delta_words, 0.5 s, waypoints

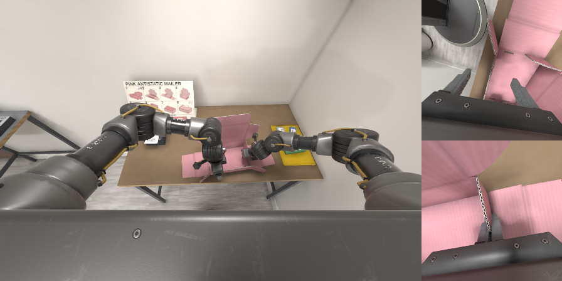R 219 762 397, -7 92 38, 99 0 17, 2. L 36 668 265, 13 99 3, -16 -1 99, 88. Base. Head 0 57. Camera 780, 0 84 54, 100 0 0

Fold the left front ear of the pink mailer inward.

R right 1 down 10 away 1 tipnear 1 close 2 L left 64 down 12 near 98 tipnear 2 tipleft 7 B500500500
